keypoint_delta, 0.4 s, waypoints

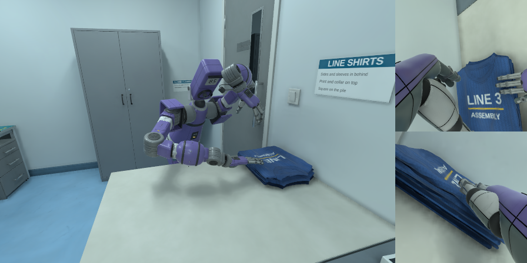R 235 509 871, 42 90 12, 87 -43 24, 30, tips 55 104 74, 27 143 97, 4 153 102, -18 145 98. L 242 207 895, 12 86 49, -76 -24 60, 96, tips 15 12 123, 21 -106 124, 4 -106 126, -12 -107 121. Base. Camera 1334, -1 30 95, 100 2 0

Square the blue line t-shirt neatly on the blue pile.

R499527500506498501498501499t501500500i500500500m500500500r501499500 L500500500t500500500i500501500m500500500r500500501
